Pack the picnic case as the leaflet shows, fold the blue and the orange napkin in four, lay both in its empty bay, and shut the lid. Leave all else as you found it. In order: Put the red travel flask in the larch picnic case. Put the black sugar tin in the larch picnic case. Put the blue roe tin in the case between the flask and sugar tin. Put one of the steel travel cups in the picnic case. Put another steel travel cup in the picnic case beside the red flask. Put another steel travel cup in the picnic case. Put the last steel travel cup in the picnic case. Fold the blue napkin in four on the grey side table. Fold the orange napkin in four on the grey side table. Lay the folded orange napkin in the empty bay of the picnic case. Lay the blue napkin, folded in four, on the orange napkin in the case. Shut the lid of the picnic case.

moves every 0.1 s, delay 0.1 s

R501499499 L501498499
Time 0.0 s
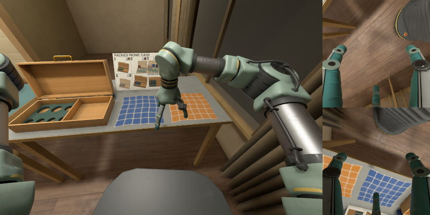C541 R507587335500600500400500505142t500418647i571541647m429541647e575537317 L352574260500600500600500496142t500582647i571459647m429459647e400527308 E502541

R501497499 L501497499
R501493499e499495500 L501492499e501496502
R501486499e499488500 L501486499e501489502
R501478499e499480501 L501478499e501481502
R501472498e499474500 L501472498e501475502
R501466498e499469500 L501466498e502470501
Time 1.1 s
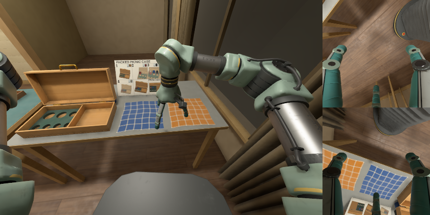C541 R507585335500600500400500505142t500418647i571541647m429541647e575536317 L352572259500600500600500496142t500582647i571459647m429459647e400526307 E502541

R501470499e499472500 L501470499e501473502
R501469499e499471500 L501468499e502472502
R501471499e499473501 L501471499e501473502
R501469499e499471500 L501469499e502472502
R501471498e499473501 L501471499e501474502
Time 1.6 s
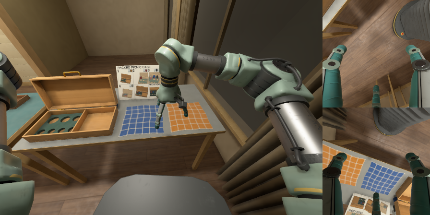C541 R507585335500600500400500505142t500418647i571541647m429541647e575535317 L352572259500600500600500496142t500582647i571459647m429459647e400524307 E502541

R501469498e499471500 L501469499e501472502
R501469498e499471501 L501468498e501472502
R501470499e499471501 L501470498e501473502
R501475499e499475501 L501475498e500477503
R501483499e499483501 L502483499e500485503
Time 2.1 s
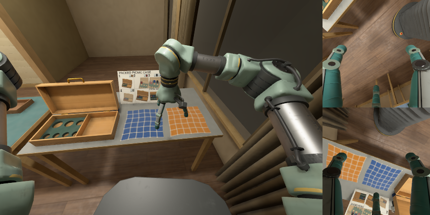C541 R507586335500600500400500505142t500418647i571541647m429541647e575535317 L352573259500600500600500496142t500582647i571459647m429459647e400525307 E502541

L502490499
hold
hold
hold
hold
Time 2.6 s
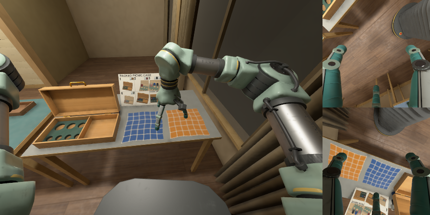C541 R507588335500600500400500505142t500418647i571541647m429541647e575538317 L352575259500600500600500496142t500582647i571459647m429459647e400527308 E502541

hold
hold
B501501504
B505502512
B509503523
B513505534
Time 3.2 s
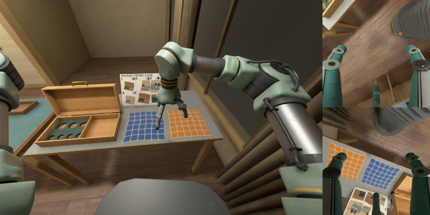C541 R507587335500600500400500505142t500418647i571541647m429541647e575538316 L352574260500600500600500496142t500582647i571459647m429459647e400527309 E502541

B517507545
B522509555
B525511564
B527512571
B528513577
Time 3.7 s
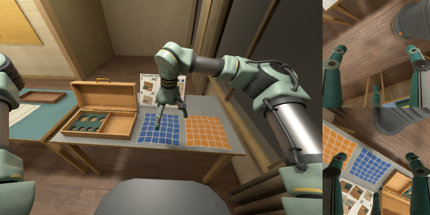C541 R507587335500600500400500505142t500418647i571541647m429541647e577538314 L352574260500600500600500496142t500582647i571459647m429459647e402527309 E502541

B530514581
B531515584
B532514584
B532514584
B531514582
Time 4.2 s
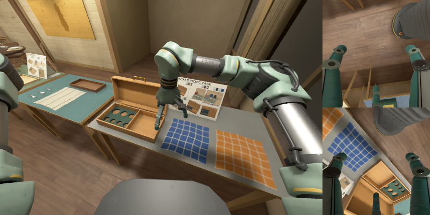C541 R507587335500600500400500505142t500418647i571541647m429541647e578537313 L352574259500600500600500496142t500582647i571459647m429459647e403527309 E502541

B529514578
B527512572
B525511565
R502498497 B522509558
B518508548
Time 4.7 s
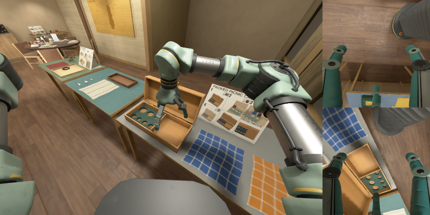C542 R507587334500600500400500505142t500418647i571541647m429541647e577537313 L352574259500600500600500496142t500582647i571459647m429459647e402527308 E502541

B514506538
B510504526
B506502515
B503500507
L502498498 B503498510
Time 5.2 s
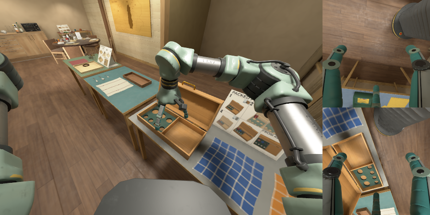C542 R508587334500600500400500505142t500418647i571541647m429541647e576537316 L352574259500600500600500496142t500582647i571459647m429459647e401527307 E502541

B506496519
B511494531
B515492542
B519490553
B522489562
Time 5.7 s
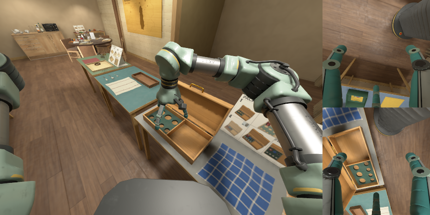C541 R507587335500600500400500505142t500418647i571541647m429541647e576538315 L352574260500600500600500496142t500582647i571459647m429459647e401527310 E502541

B525488569
B528487575
B529486580
B530485583
B530485584
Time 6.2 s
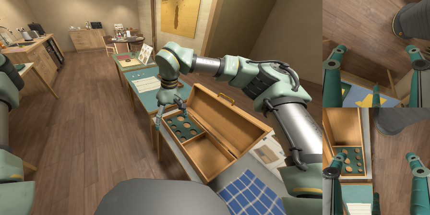C541 R507587335500600500400500505142t500418647i571541647m429541647e575537317 L352574259500600500600500496142t500582647i571459647m429459647e400527308 E502541

B531485584
B530486583
B529486580
B527487575
B525488568
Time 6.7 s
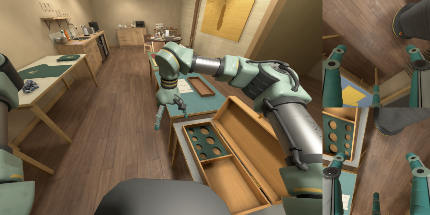C541 R507587335500600500400500505142t500418647i571541647m429541647e576537313 L352574259500600500600500496142t500582647i571459647m429459647e401527309 E502541

B522489560
B518491551
B514492541
B510494530
B507496519
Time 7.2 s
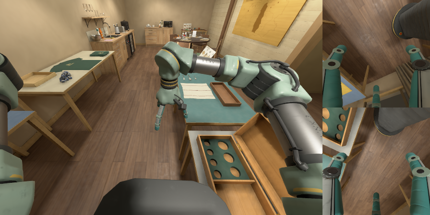C542 R507587334500600500400500505142t500418647i571541647m429541647e575537315 L352574259500600500600500496142t500582647i571459647m429459647e400527307 E502541

hold
hold
hold
hold
hold
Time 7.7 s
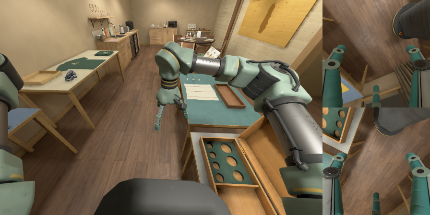C541 R507587334500600500400500505142t500418647i571541647m429541647e575537317 L352574259500600500600500496142t500582647i571459647m429459647e400527307 E502541

hold
E498500
E483501
E456503
E421506
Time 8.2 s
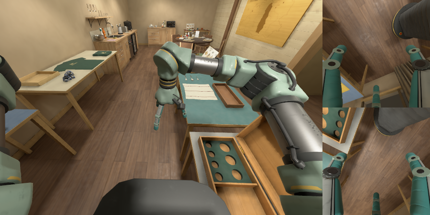C542 R502587335500600500400500499142t500418647i571541647m429541647e570537321 L350574251500600500600500501142t500582647i571459647m429459647e396527302 E499541

E389508
E363510
E349511
E345511
E355510
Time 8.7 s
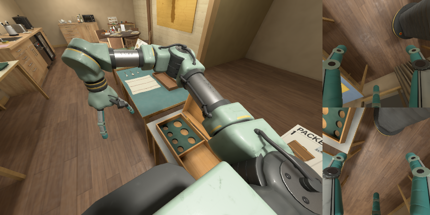C544 R442586319500600500417500444142t500418647i571541647m429541647e508537344 L362573166500600500583500556142t500582647i571459647m429459647e372526233 E466544

E375508
E406506
E443504
hold
hold
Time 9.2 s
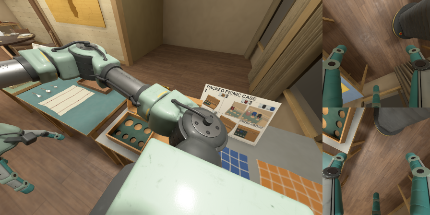C546 R404585275500600500459500409142t500418647i571541647m429541647e445536331 L417572103500600500541500591142t500582647i571459647m429459647e389525165 E434546

hold
hold
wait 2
R511499511t500504500i497498500m503498500
R522499522t500512500i490494500m510494500
R535498537i490494500m510494500
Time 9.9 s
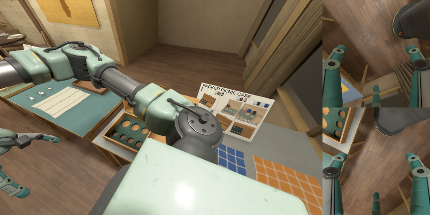C546 R404585275500600500460500408142t500420647i569540647m431540647e444536331 L418573102500600500540500592142t500582647i571459647m429459647e390525164 E433546

R544498547t500510500i491495500m509495500
R550498554t500507499i491495499m509495499
R552499555t500506500i491495500m509495500
R553499555500501500500t500505500i491495500m509495500
R552499554t500506500i490494500m510494500
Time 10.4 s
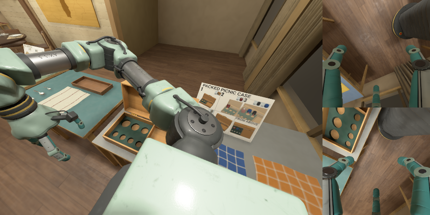C546 R421585294500600500460500408110t500435647i554531647m446531647e460537349 L418572102500600500540500592142t500582647i571459647m429459647e390525164 E433546

R552499555t500507500i490494500m510494500
R552499555500502499500t500508500i496498500m504498500
R553499555t500508500i496498500m504498500
R553499554500503499500t500508500
R554499554501504500500t500499500i494496499m506496499
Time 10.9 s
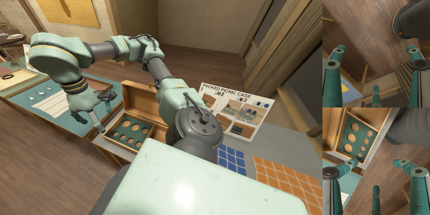C546 R444585318500600499458499409087t500447647i544525647m456525647e493539367 L418572102500600500540500592142t500582647i571459647m429459647e390525164 E433546

R553499554501504500500t500511499i479488496m521488496
R553499554501505500500t500503500i500499500m501500500
R553499553500505499500i504503501m496503501
R554499553500506499500
R554499552500506500500
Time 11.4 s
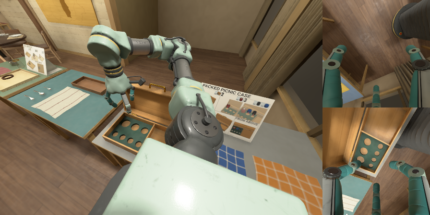C546 R464585339500600500452500412078t500452647i540523647m460524647e525544371 L418572102500600500540500592142t500582647i571459647m429459647e389525164 E433546

R554499552500507500500i502501500
R554500552501507500500m499500500
R554500552501508499500
R554500551501508499500
R554500551500509499500
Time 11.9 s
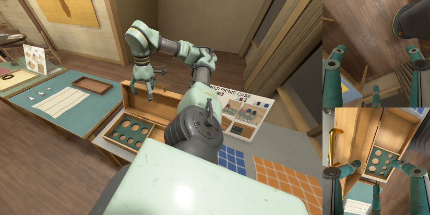C546 R483585358500600500444499417081t500451647i542524647m458524647e547551367 L417572102500600500540500592142t500582647i571459647m429459647e389525164 E433546

R554500550500509500500
R555501550501510500500e541503479 Le499502501
R556501550501510500500e539493478 Le499502501
R556500551501510499500e535485478 Le499502501
R556500550501510499500e530480479
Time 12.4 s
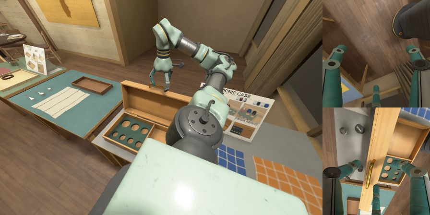C546 R507586381499600499433499426081t500451647i542524647m458524647e568554357 L417572102500600500540500592142t500582647i571459647m429459647e389526164 E433546

R555500550501511499500e524480482
R554500548501511500500e516483487
R549500544501510500500e510490492
R543500538501509500500
R534499529501507500500
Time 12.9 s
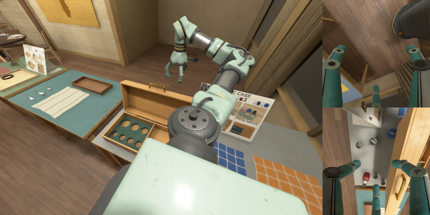C546 R526587398499600499424499436081t500451647i542524647m458524647e574548352 L417572102500600500540500592142t500582647i571459647m429459647e389526164 E433546

R525500520501505499500
R515500511
hold
hold
hold
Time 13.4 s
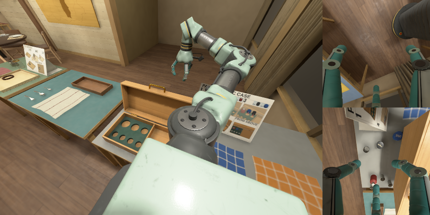C546 R534588405500600500420500440081t500451647i542524647m458524647e575548351 L417573102500600500540500592142t500582647i571459647m429459647e389527164 E433546

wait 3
R501497498
hold
hold
R501498498
hold
hold
B503500500
B510500500
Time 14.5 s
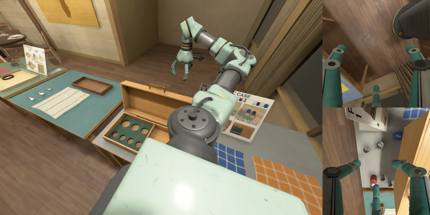C546 R534588405500600500420500440081t500451647i542524647m458524647e575548351 L417573102500600500540500592142t500582647i571459647m429459647e388527164 E433546

B522500500
B533500499
B543499499
B551499499
B556499500
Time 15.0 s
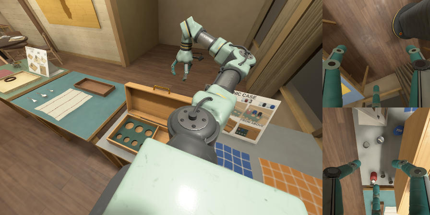C546 R533587406500600500420500440081t500451647i542524647m458524647e573548352 L416573102500600500540500592142t500582647i571459647m429459647e387527165 E433546

B558500499
R501498498 B556500499
B553500499
B547499500
B539499500
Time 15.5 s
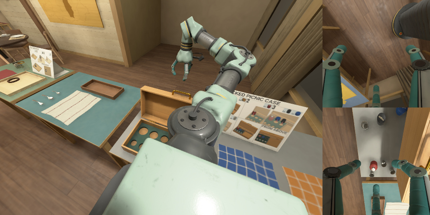C546 R534588405501600500420500440081t500451647i542524647m458524647e574548352 L418573102500600500540500592142t500582647i571459647m429459647e388526164 E433546

B528500500
B517500499
hold
hold
hold
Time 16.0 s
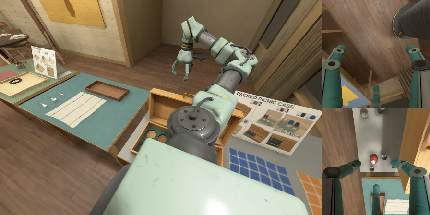C546 R535587405500600500420500440081t500451647i542524647m458524647e577547350 L418573101500600500540500592142t500582647i571459647m429459647e391526162 E433546

hold
R496499501500500500500
R496499501
hold
hold
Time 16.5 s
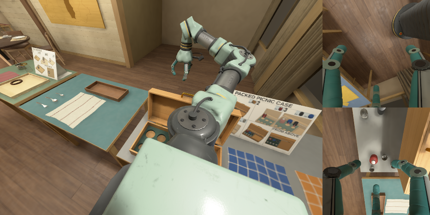C546 R534587405500600500420500440081t500451647i542524647m458524647e574548351 L417573102500600500540500592142t500582647i571459647m429459647e388527164 E433546

hold
hold
hold
hold
hold
